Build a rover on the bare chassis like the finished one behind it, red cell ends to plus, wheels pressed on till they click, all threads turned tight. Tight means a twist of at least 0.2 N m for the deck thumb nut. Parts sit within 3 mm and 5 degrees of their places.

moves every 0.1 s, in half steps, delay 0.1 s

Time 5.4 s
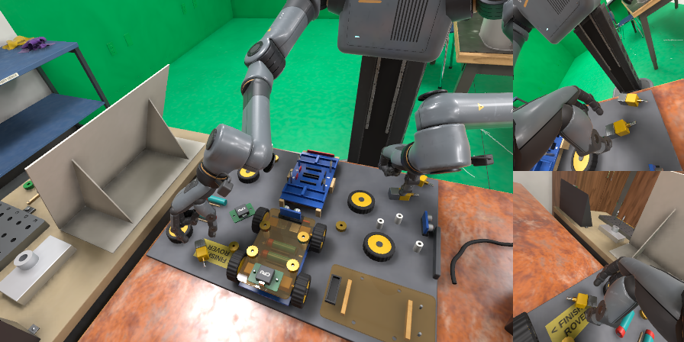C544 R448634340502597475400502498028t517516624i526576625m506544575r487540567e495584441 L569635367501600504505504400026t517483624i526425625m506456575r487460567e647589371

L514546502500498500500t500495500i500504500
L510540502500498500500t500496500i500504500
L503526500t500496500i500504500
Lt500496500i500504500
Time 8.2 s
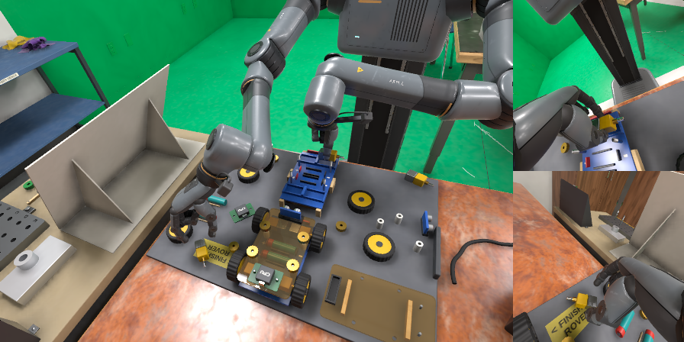C544 R448634340502597475400502498027t517516624i526576625m506544575r487540567e495584441 L531632396498599488483488402008t517470623i525436624m506455564r486458557e611587371

R498534491 L503510497501494504500
R500540490t500505500i500495500 L502512499
R499536493t500504500i500495500 L500512500
R499524498t500504500i500495500 L500510503
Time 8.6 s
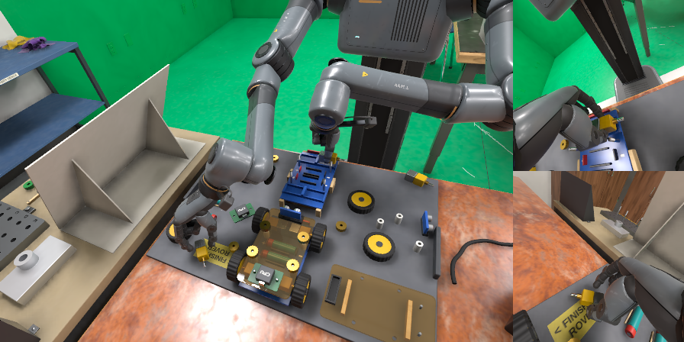C544 R448642338503597476400503499018t517522624i526570625m506544575r487540567e500584437 L532634395496599489486488402008t517470623i525436624m506455564r486458557e614589371

Rt500504500i500495500 L498504507
Rt500505500i500495500 L496500511504500499500
Rt500505500i500495500 L495504504517500496500
Rt500502500i500499500 L497510493531500493500
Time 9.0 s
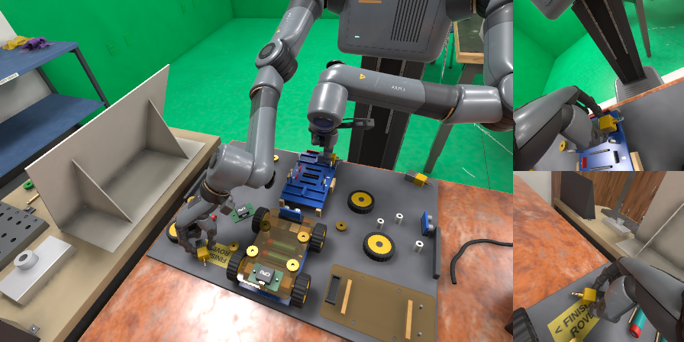C544 R447644338503597475400503499011t517527624i525564625m506544575r487540567e503584435 L531635396497600491486491401008t517471623i525437624m506455564r486458557e613590372

Rt500505498i499494498m500500499r500500499 L498512491523500494500
Rt501511497i499488496m500500497r500500497 L501510494
Rt502516495i499484494
Rt502515496m500500497r500500497
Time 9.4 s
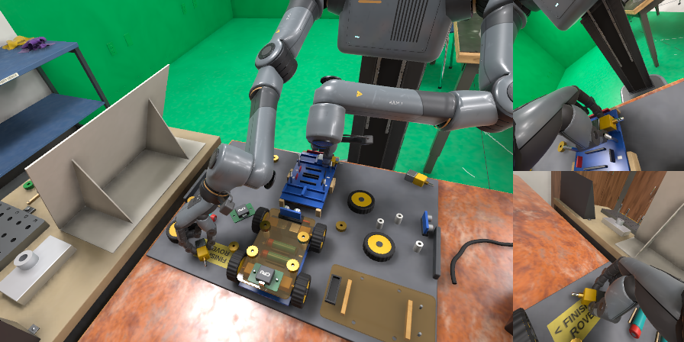C544 R447644338503597475400503499009t516528623i525563625m506544574r487540565e503584435 L531637395500600504486504401008t517471623i525437624m506455564r486458557e611591373

Rt503516496i499485495m500500497r500500497
R500500500m500500497r500500497
Rm500500497r500500497 Lt503488497i499510497
L500502500t501496499i500503499
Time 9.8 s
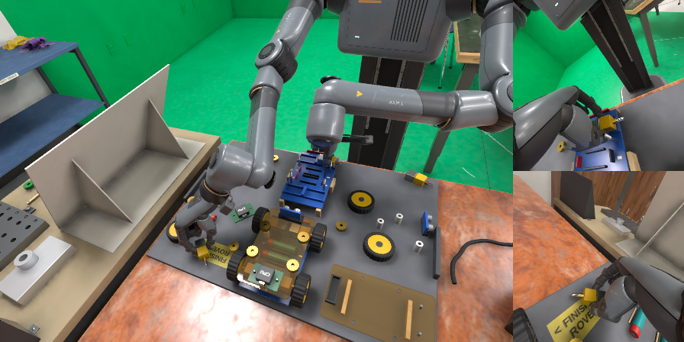C544 R447644338503597475400503499008t516529623i525563625m506544570r487540562e503584435 L531637395500600504486504401008t516471623i525437624m506455564r486458557e611591373

Rm500500497r500500497 L500504500t500501500i500499500
Lt500502500i500499500
Lt500502500i500499500
Rm500500497r500501498 Lt500503500i500498500
R500498500 L502500499t501506500i501495500m500500502r500501502
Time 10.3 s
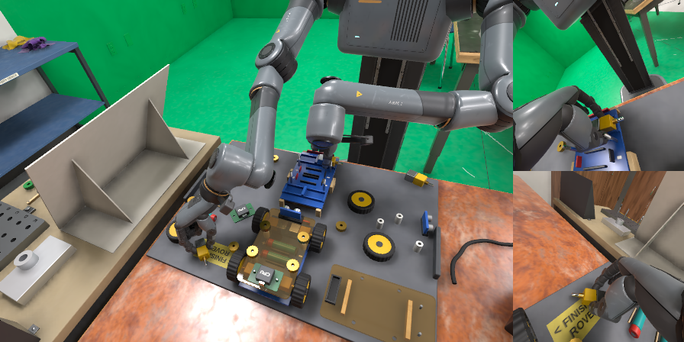C544 R447644339503597475400503499008t516529623i525563625m506544567r487540558e503584435 L531637395500600504486504401012t516473623i525435624m506455564r486458557e611591373

R500486500 L502484499t501506500i501493500m500501505r500501505
R506470501t504515496m500501498r500501499 L502464499t501506500m500502507r500502506
R526452510499494498500e466522535 L507438489501498502500t501504500i500498500m500501507r500501506
R550440521500486497500 L515424470500496500500t500501500m500500506r500501505
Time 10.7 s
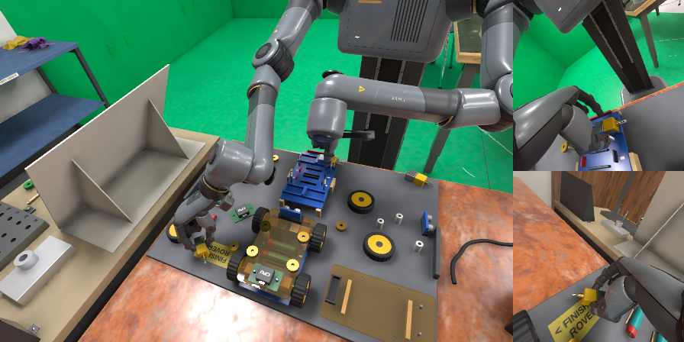C544 R449640338503597475400503498009t516529623i525563625m506545564r487542557e501584437 L531632395500600505486505401021t517480623i526428624m506457569r487459562e612590372

R572434535500478497500 L534440434502492499500t500499500r500500504
R591438540501470494500 L551468400502488499500e550460470
R601446542502462493500 L560490383500484497500m500500501e557454469
R606448543504458492500 L562500376500482497500t500499500m500500501e552466479
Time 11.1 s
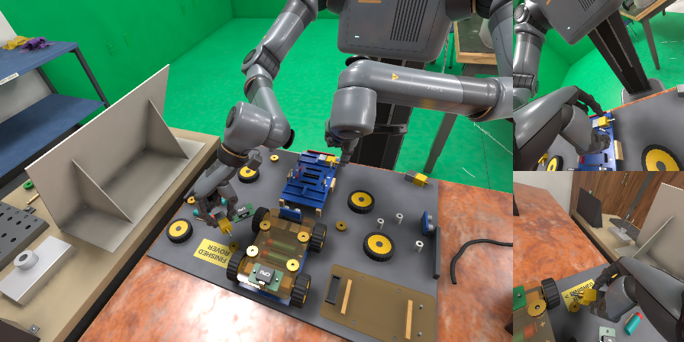C544 R465627346510597476402505480009t516529623i525563625m506545563r487542556e491592450 L540622378500600505494505400020t517479623i526429624m506456574r487460566e619584367

R606456543505456491500 L560508380502482499500e541480487
R609462543505454491500 L559514378500482497500
R612472544505454491500e491512530 L559520378499484498500
R613484542507454492500e494510525 L558526384499484498500
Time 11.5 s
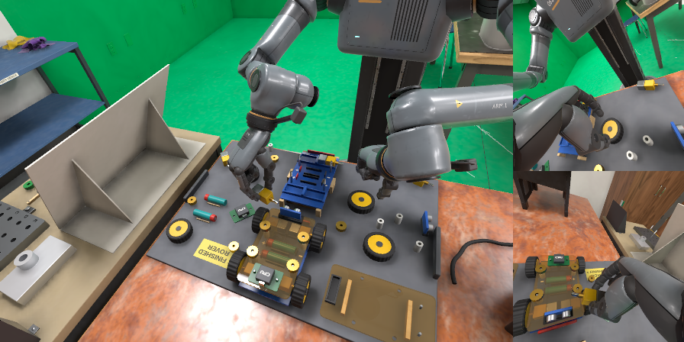C544 R489618355522596484414511450009t516529623i525563625m506545563r487542556e487596460 L553624352501600506507506400020t517479623i526429624m506456575r487460566e628578364

R612504544507458492500e502516522 L553530396499488498500
R607526540507464492500 L544534414499492498500
R583554530506472495500 L526532443
R553570519505480496500 L513526472
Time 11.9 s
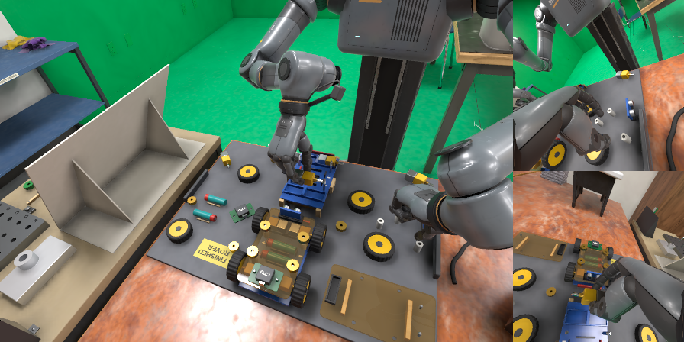C544 R512620365529596495432517428009t516529623i525563625m506545563r487542556e488600466 L564630331500600507516507402020t517479623i526429624m506456575r487460566e627576364

R529562510502488496500 L504516489
R511540504
R503518500
hold
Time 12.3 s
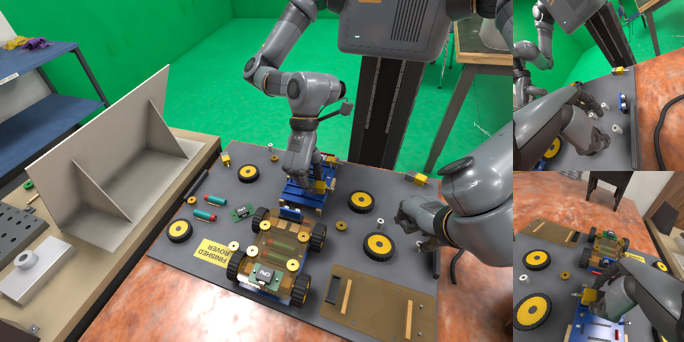C544 R517631367530595499438519424009t516529623i525563625m506545563r487542556e490605469 L565633329501600506516506401020t517479623i526429624m506456575r487460566e624576364

hold
hold
R500500503502508506500 L504512502t500496500i500503500
R503502503503516510500 L510524502
R504508502502512509500 L514536504t500496500
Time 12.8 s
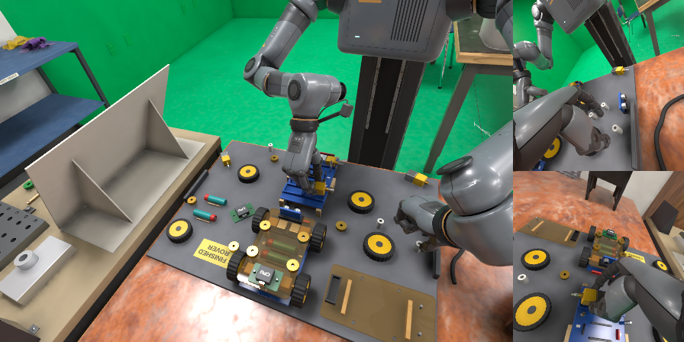C544 R517632367529596499436519426009t516529623i525563625m506545563r487542556e490605469 L565634329501600506516506401019t517478623i526429624m506456575r487460566e624576364

R503512500 L515544503499498498500t500496500i500503500
R501512502t505515496i499484494r500501500 L508538501
R498508501 L501524502500500500500t500497500i500503500
R493504498 L498510501t500497500i500503500
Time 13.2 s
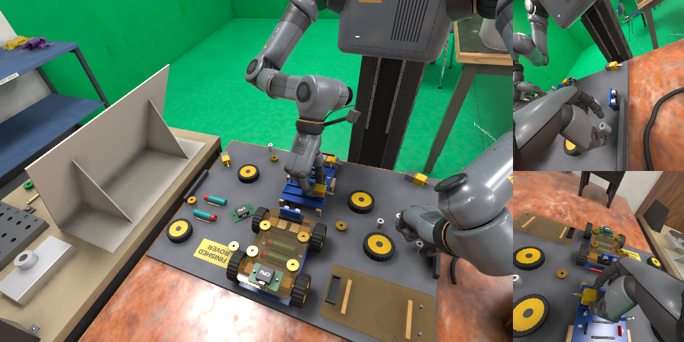C544 R518634367525597498431517429009t517529623i525563625m506545563r487542556e491606468 L568642330502600506517505402012t517473623i525433624m506456575r487460566e625580365

R490502498498500501500 Lt500497500i500503500
R496504501486500511500 Lt500497500i500503500
R505510509475500520500 Lt500497500i500503500
R508510509480500513500 Lt500497500i500503500
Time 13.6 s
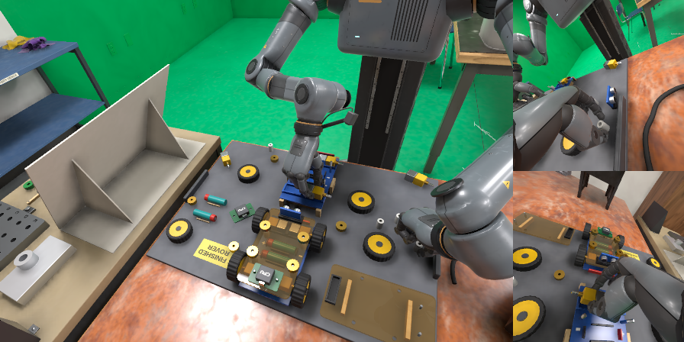C544 R516635367522597494431511429009t518528624i525562625m506545563r486543556e491606470 L568644330501600506516505401007t517470623i525436624m506456575r487460566e625580365

R507512505 Lt500497500i500503500
R506512501 Lt500496500i500503500
Li500503500
Lt500501500i500499500
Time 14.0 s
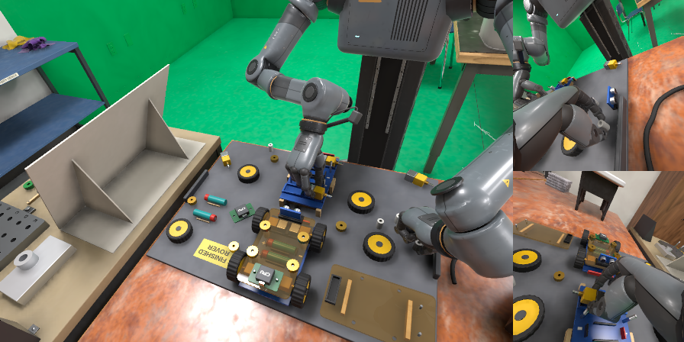C544 R517636368516598485431500428009t518528624i525562624m506545563r486543556e491608474 L568643330501600506516505401002t517467623i525439625m506456575r487460566e625580365

Lt501495498i500505498m500500499r500500499
R501508502 Lt501489496i499510496m500500497r500500497
R502500499504498499500 Lt502485495i499514495
R502494499507496497500t502516495i499486495 Lt502487496m500500497r500500497
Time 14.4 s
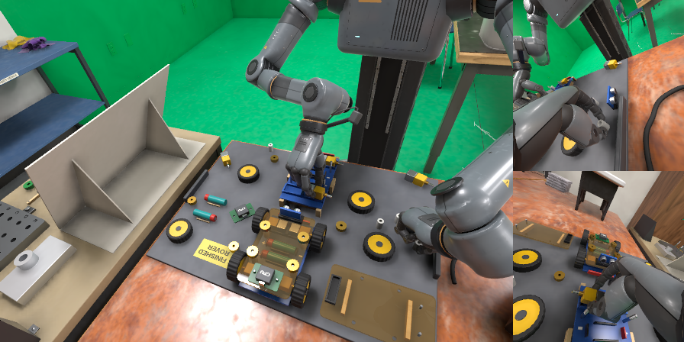C544 R517636368516598485431500428009t518528624i525562624m506545563r486543556e491608474 L568643330501600506516505401000t517465623i525441624m506456574r487460565e625580365

R499484496514492492500e489482480 Lm500500497r500500497
R498476494520488487500e486476470 Lm500500497
R499480496520488487500 Lm500500497r500500497
R500488497512492490500 Lm500500497r500500497
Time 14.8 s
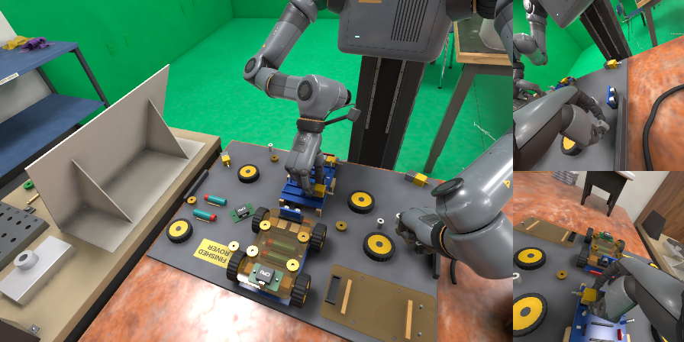C544 R517633367522597495435511425009t517528623i525562624m506545563r486543556e490605470 L568644330501600506516505401000t516464623i525442624m506456570r487460562e625581365

R499492498506496495500
Lm500500497r500499498
hold
hold
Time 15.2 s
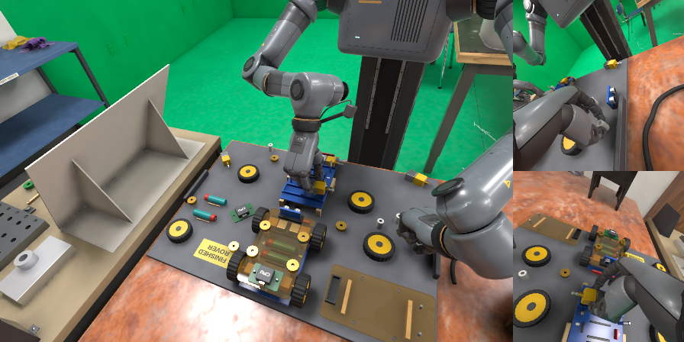C544 R517632367527596503439519423009t517528623i525562624m506545563r486543556e489603468 L568644330501600506516505401000t516464623i525442624m506456567r487459559e625581365

R498502501501506502500 Lm500499498r500499499
R497506503505512503500
R500510503
R501512502
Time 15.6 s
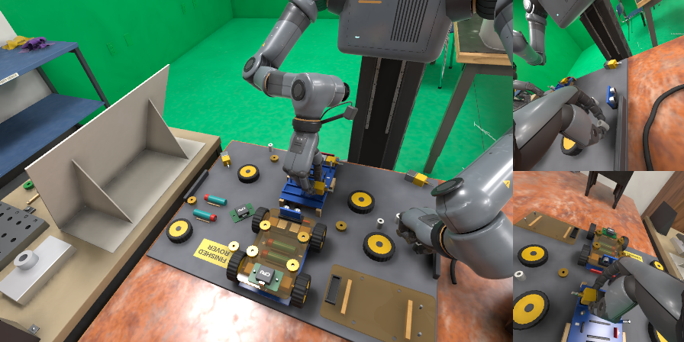C544 R517632367526597503435520426009t517528623i525562624m506545563r486543556e490604467 L568644330501600506516505401000t516464623i525442624m506455564r487458557e625581365

R500512500
R497510500
R494506499
R490502498497502503500
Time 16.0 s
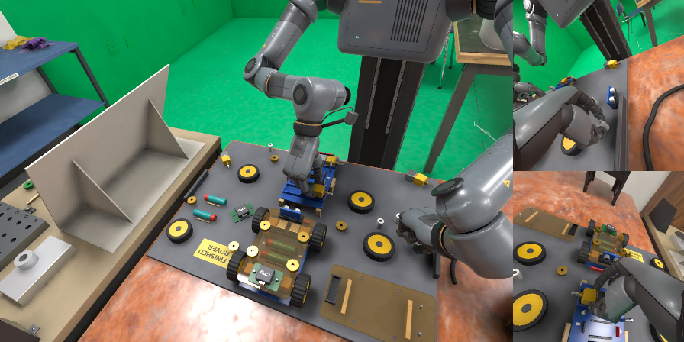C544 R517635367526597504435520427009t517528623i525562624m506545563r486543556e490604467 L568644330501600506516505401000t516464623i525442624m506455564r487458557e625581365

R494504502486502511500
R502510509474500518500
R505510509480500513500
R507512505494500505500
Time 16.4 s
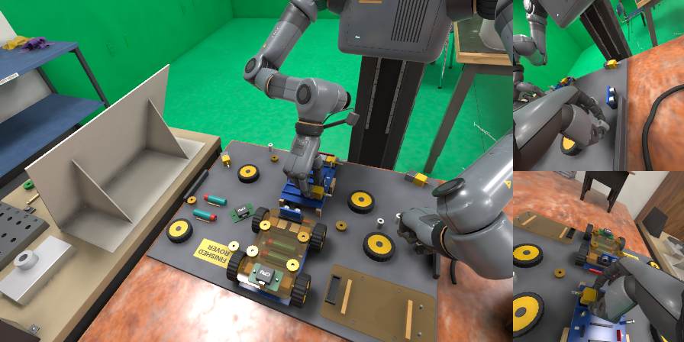C544 R516636367518598493433508426010t517528623i525562624m506545563r486543556e490606471 L568644330501600506516505401000t516464623i525442624m506455564r487458557e625581365

hold
R503510500 Lt504487496r500499499
hold
hold
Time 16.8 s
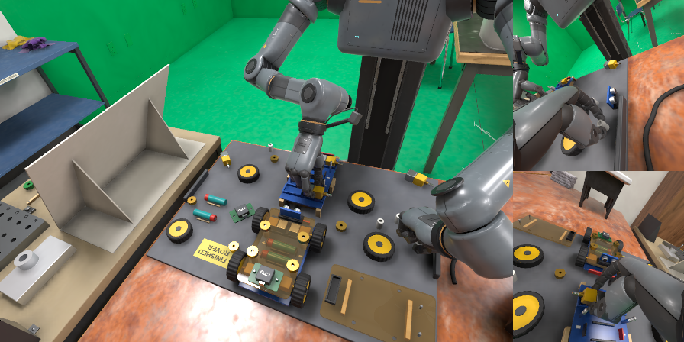C544 R517636368516598490433503426009t516528623i525561624m506545563r486543556e490607472 L568643330501600506516505401000t516464623i525441624m506455564r486458557e625581365

R503502500504500499500
R502494499507500497500
R499484496515500490500
R501478494522498485500
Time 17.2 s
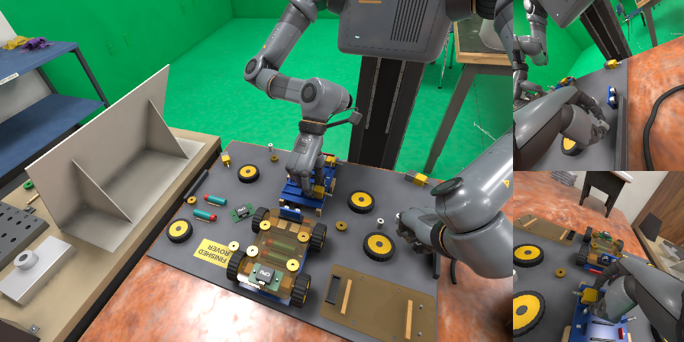C544 R517636368517598492433506426009t516528623i525562624m506545563r486543556e490606471 L567644330501600506516505401000t516464623i525441624m506455564r486457556e625581365

R501480494522498485500e498478466
R500488497515498490500
R500492500509500495500
hold
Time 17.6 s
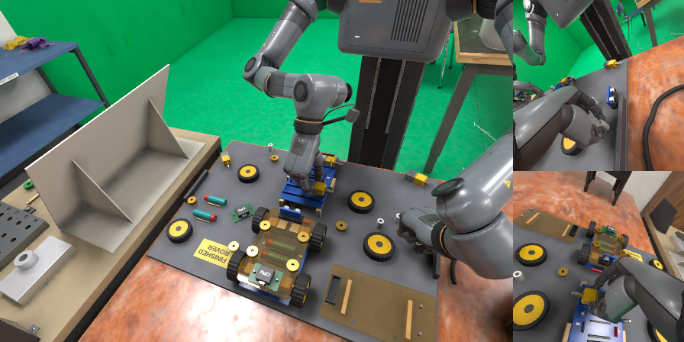C544 R517632367526596506435522427009t516528623i525562624m506545563r486543556e490603465 L568644330501600506516505401000t516464623i525441624m506455564r486457556e625580365

R500498500500500500500
Rt505516496
R500502500
R500508500500504500500
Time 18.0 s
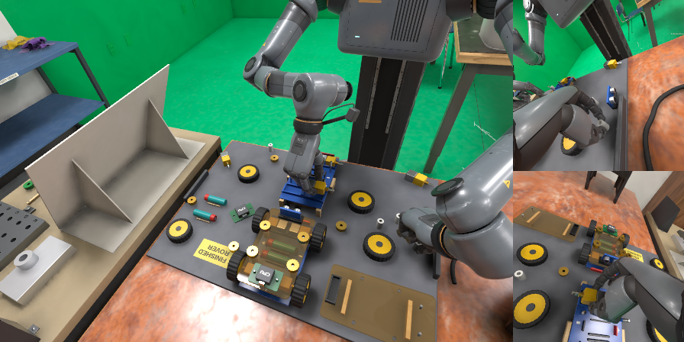C544 R517632367527596508435524428009t517528623i525562624m506545563r486543556e490603464 L568644330501600506516505401000t516464623i525441624m506455564r486457556e625580365

R503516500500506503500
R503516500
R500512500
R493506498
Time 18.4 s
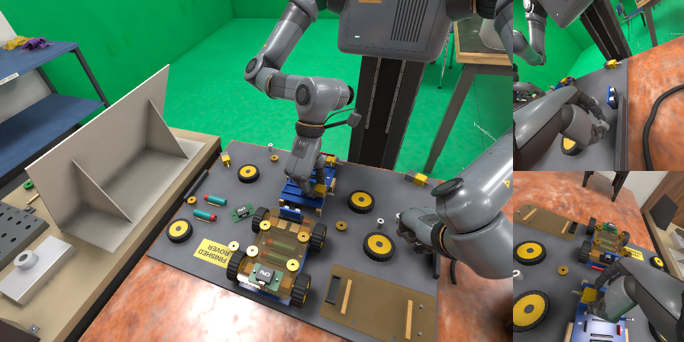C544 R518634367526596507433523429010t518528623i525562624m506545563r486543556e491603464 L568644330501600506516505401000t516464623i525441624m506455564r486457556e625580365

R490502498498500501500
R494502502486502511500
R501508507474502518500
R503510507478500515500
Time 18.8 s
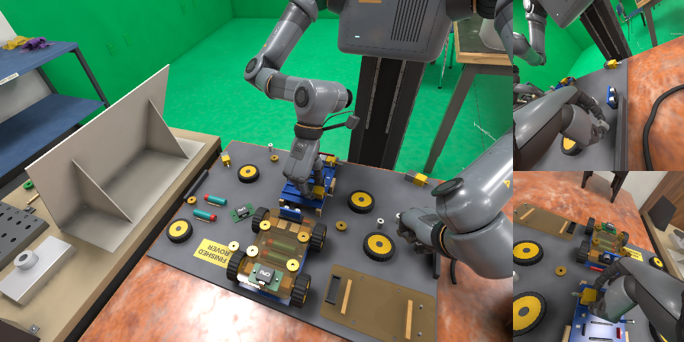C544 R516636367523597503432518429010t517527623i525562624m506545563r486543556e491604466 L568644330501600506516505401000t516464623i525441624m506455564r486457556e625580365

R503510503492500506500
Lt505488496i499513495
hold
hold
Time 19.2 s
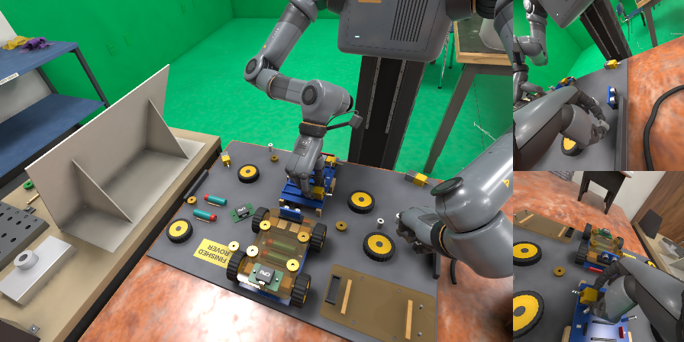C544 R517637368516598494431507428010t517528623i525562624m506545563r486543556e491606470 L567643330501600506516505401000t517464623i525441624m506455564r486457556e625580365

R500488500
R498472501
R483448508503500503500
R463434517502500506500
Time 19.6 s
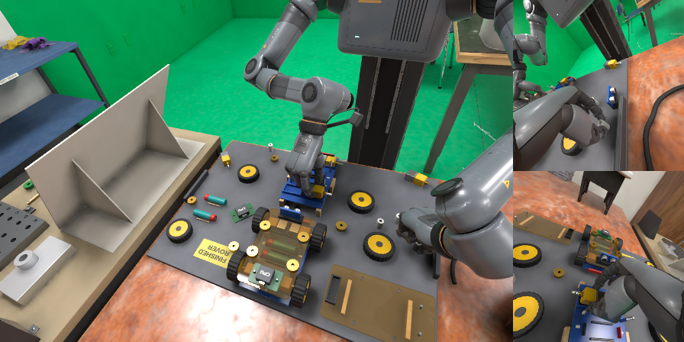C544 R516634368516598494431507428010t518528623i525562624m506545563r486543556e490605470 L567644330501600506516505401000t518464623i525441624m506455564r486457556e625580365

R430450528503500510500e462470523
R403478539507500515500e455468543
R391508544508500517500t502517495 Lt502487496
R399534540507500515500
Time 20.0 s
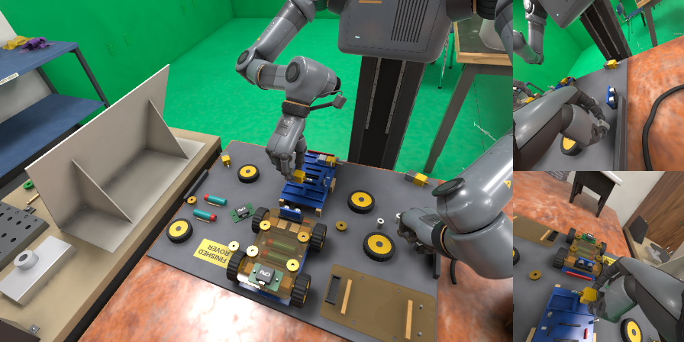C544 R502625373509600497431504428010t518528624i525562624m506545563r486543556e483600474 L568644330501600506516505401000t518464623i525441624m506455564r486457556e625581365

R423558531506500513500
R446568523504500512500
R472558513
R491540505
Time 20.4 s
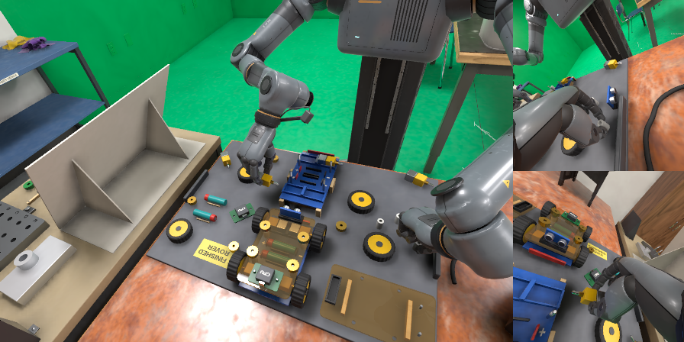C544 R484635381499600501431500428009t517528623i525562624m506545563r486543556e480599485 L567643330501600506516505401000t517464623i525441624m506455564r486457556e625581365

R498526501
R502520499
R502512499
R500508500
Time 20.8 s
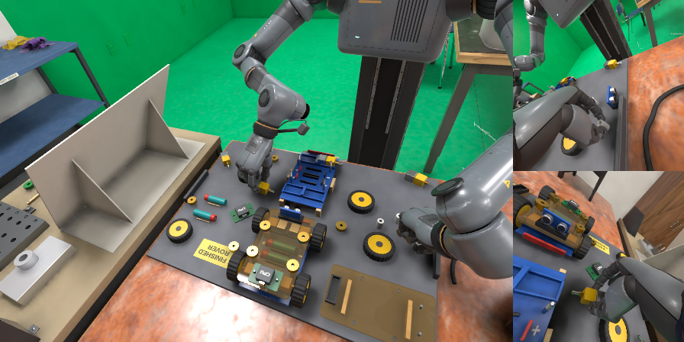C544 R483642381498600502431500428009t517528623i525562624m506545563r486543556e481601487 L568644330501600506516505401000t517464623i525441624m506455564r486457556e625581365

hold
hold
hold
R501502502t502508498i499493498
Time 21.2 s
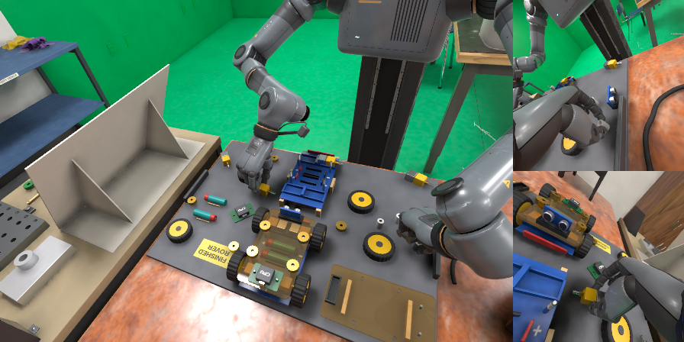C544 R483644381498600502431500428009t517528623i525562624m506545563r486543556e481601487 L568644330501600506516505401000t517464623i525441624m506455564r486457556e625581365

Rt501500500i500499500
Rt500499500i500501500
R500500500t500498500i500501500
Rt500498500i500502500
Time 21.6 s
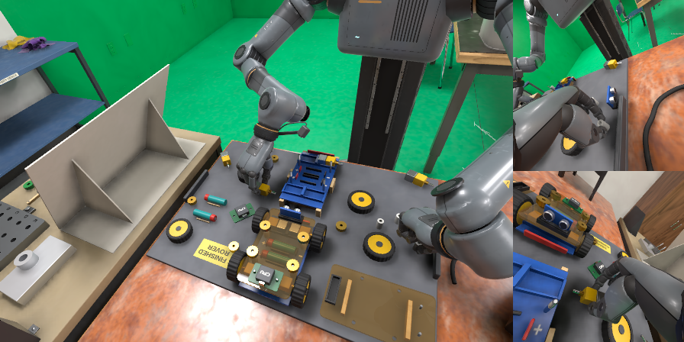C544 R483644381498600502431500428012t517526624i525563625m506545563r486543556e481601487 L568644330501600506516505401000t517464623i525441624m506455564r486457556e625581365

R500498500t500498500i500502500
R498488501t500492500i501509500m500499504r500499504e493490501
R497476503498496501500t500492500i501511500m500498507r500499505
R493458508496490501500t500493500m500498508r500499505
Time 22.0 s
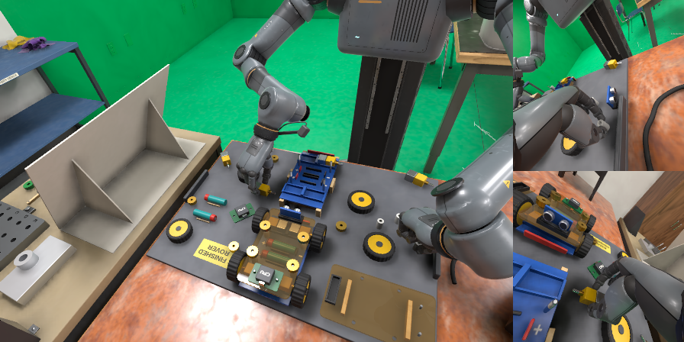C544 R483643381498600502431500428016t517523624i525567625m506545564r486543557e481600487 L568644330501600506516505401000t517464623i525441624m506455564r486457556e625581365

R490448513493488501500m500500507r500499505
R489458512493490501500m500501505r500499505
R492478506r500499504
R497492503m500500502
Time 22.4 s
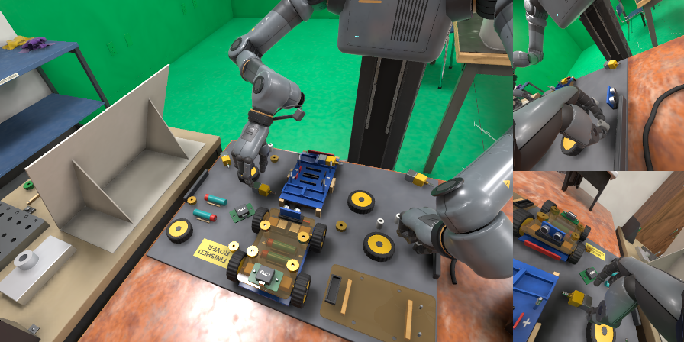C544 R481634383497600497436496423027t517517624i526576625m506543573r487541564e478596492 L568643330501600506516505401000t517464623i525441624m506455564r486457556e625581365

Rm500500501
Rr500500501
hold
R500502500t500503500i500497500
R503512497500504500500t500505500i499495500
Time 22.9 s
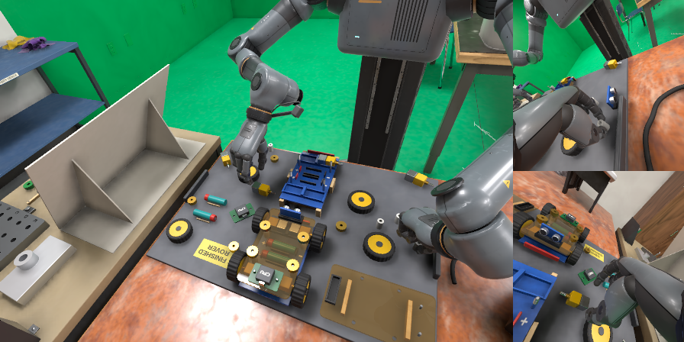C544 R481633383497600497437496423027t517516624i526576625m506544575r487541567e478596492 L568644330501600506516505401000t517464623i525441624m506455564r486457556e625581365

R508524494499508498500t500505500
R514538492499510498500t500505500i499495500
R512548490500512500500t500504500i499495500
R508540494t500504500i499495500
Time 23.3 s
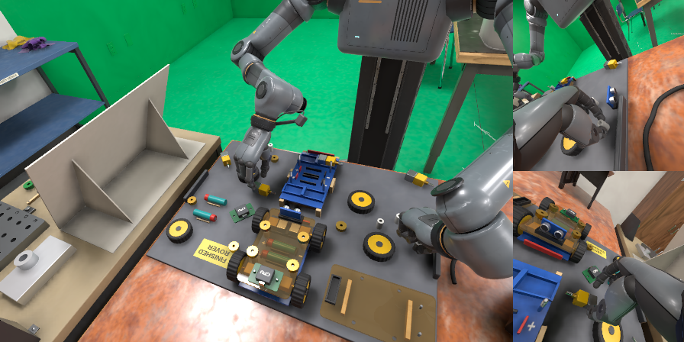C544 R483639382498600496432496426019t517522624i526570625m506544575r487541567e480599491 L568644330501600506516505401000t517464623i525441624m506455564r486457556e625581365

R502526499t500504500i499495500
R500514503t500504500i499495500
Rt500504500i499495500
Rt500504500i499495500
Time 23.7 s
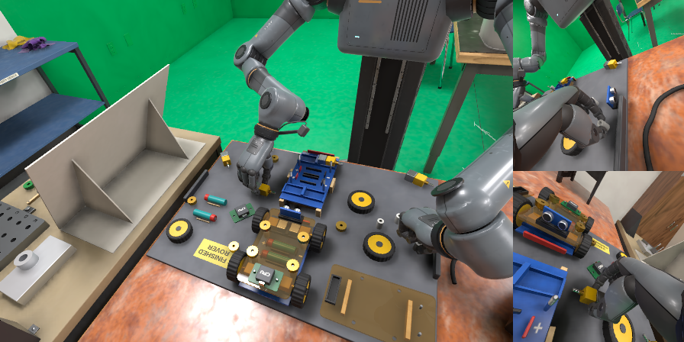C544 R483644382498600497431496428012t517526624i525564625m506544575r487541567e482602490 L568643330501600506516505401000t517464623i525441624m506455564r486457556e625581365

Rt501503499i500496499
Rt501509498i499491497m500500498r500500498
Rt502514496i499486495m500500497r500500497
R500496500t502516495i499485494
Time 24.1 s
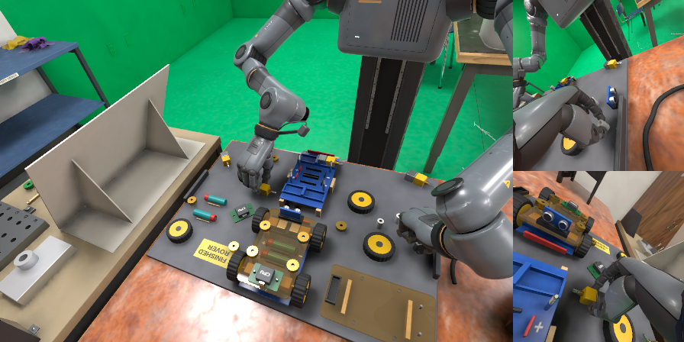C544 R483644382498600497431496428010t516527624i525562625m506544574r487541566e482602490 L568644330501600506516505401000t517464623i525441624m506455564r486457556e625581365

R500484500t503517495i499484494m500500497r500500497e492490496
R502468499t503516496m500500497r500500497
R505442496502500499500m500500497
R513420494503500497500m500500497r500500497
